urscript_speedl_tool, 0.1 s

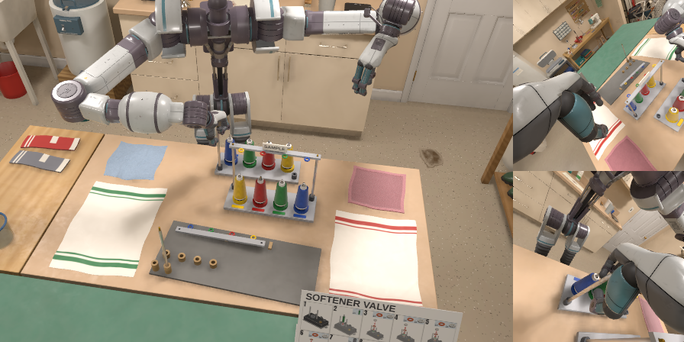R -129 1184 1412, 18 98 4, 42 -12 90, 16, tips 24 33 133, 25 84 135, 9 55 89. L 369 867 1316, 0 100 0, 54 0 84, 46, tips 21 -25 153, 34 -91 155, 9 -91 154. Base. Camera 1372, 1 69 72, 100 -1 0

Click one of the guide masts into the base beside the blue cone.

speedl(in_tool([-0.001, 0.001, 0.011, 0.07, 0.04, -0.14]), a=5) # right
rq_move(220) # right
set_thumb([0.000, 0.000, 0.000]) # right
set_index([0.000, 0.000, 0.000]) # right
set_middle([0.000, 0.000, 0.000]) # right
speedl(in_tool([0.000, 0.000, 0.000, 0.00, 0.00, 0.00]), a=5) # left
rq_move(156) # left
set_thumb([0.000, 0.000, 0.000]) # left
set_index([0.000, 0.000, 0.000]) # left
set_middle([0.000, 0.000, 0.000]) # left
set_base([0.000, 0.000, 0.00])
